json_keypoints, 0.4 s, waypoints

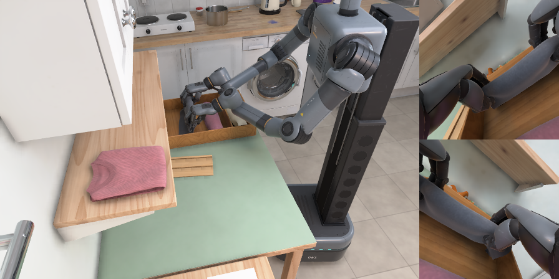R 666 -176 892, 45 12 -89, 87 17 46, 5, tips 18 38 122, 25 60 124, 6 58 124, -14 43 57. L 631 -16 892, 45 5 -89, -87 -18 -45, 10, tips 16 -36 122, 25 -61 124, 6 -63 124, -14 -43 57. Base. Camera 498 1068 1699, 4 -77 -64, -100 -2 -5
{"right": {"points": [612.7, -190.5, 998.7, 655.4, -178.4, 886.5, 677.2, -174.1, 898.1], "thumb": [17.8, 37.6, 122.4], "index": [24.7, 60.3, 124.0], "middle": [5.6, 58.1, 124.0], "ring": [-13.6, 43.1, 56.6]}, "left": {"points": [577.1, -22.0, 998.9, 618.5, -18.9, 885.3, 644.3, -13.4, 898.7], "thumb": [15.9, -35.8, 122.4], "index": [24.8, -61.1, 124.2], "middle": [5.6, -62.6, 123.7], "ring": [-13.6, -42.8, 56.6]}, "base": [0.0, 0.0, 0.000]}

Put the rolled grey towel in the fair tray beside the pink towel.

{"right": {"points": [611.1, -190.2, 999.5, 647.3, -179.5, 885.2, 665.4, -176.0, 893.0], "thumb": [17.8, 45.8, 119.4], "index": [24.7, 54.7, 122.3], "middle": [5.6, 53.4, 121.9], "ring": [-13.5, 43.2, 56.6]}, "left": {"points": [575.4, -22.0, 999.3, 612.9, -19.1, 884.9, 630.9, -15.1, 892.6], "thumb": [18.4, -46.2, 119.2], "index": [24.8, -55.2, 122.5], "middle": [5.6, -57.8, 121.9], "ring": [-13.3, -42.0, 57.2]}}
